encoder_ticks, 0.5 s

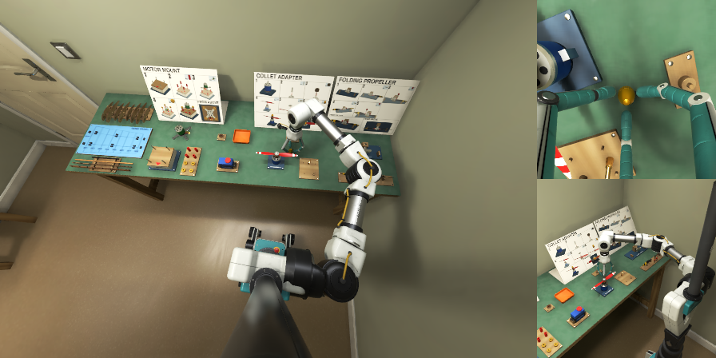R joints 91 19 -85 65 -95 92 -91, 648 -27 31, 1 0 -100, 72 -70 1, 32, tips 0 -23 199, 19 11 199, -20 11 199. Torso joints 303. Base. Camera 98 4 942, 35 7 -93, 17 -98 0
3082,2270,1085,2787,964,3098,1017,32,0,-23,199,19,11,199,-20,11,199,303,0,0,2048

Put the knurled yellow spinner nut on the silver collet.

3068,2271,1080,2786,956,3081,1016,38,0,-25,200,22,13,200,-22,13,200,303,0,0,2048
